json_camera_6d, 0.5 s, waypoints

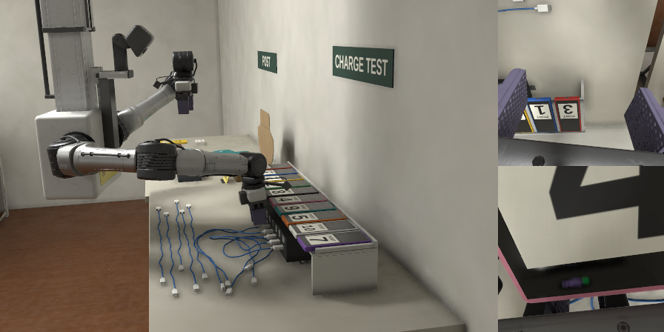R 29 161 1741, 14 96 25, 17 22 -96, 25. L -232 -210 2097, 3 97 23, 5 -23 97, 94. Base. Camera 613, -3 -97 -23
{"right": {"position": [0.029, 0.161, 1.741], "rotation": [0.975, -0.176, 0.137, 0.175, 0.223, -0.959], "gripper": 0.025}, "left": {"position": [-0.232, -0.210, 2.097], "rotation": [-0.998, 0.020, 0.060, 0.054, -0.229, 0.972], "gripper": 0.094}, "base": [0.000, 0.000, 0.000]}

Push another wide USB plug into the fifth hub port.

{"right": {"position": [-0.022, 0.113, 1.788], "rotation": [0.892, -0.228, 0.390, 0.435, 0.195, -0.879], "gripper": 0.025}, "left": {"position": [-0.232, -0.210, 2.097], "rotation": [-0.998, 0.020, 0.060, 0.054, -0.229, 0.972], "gripper": 0.094}, "base": [0.000, 0.000, 0.000]}
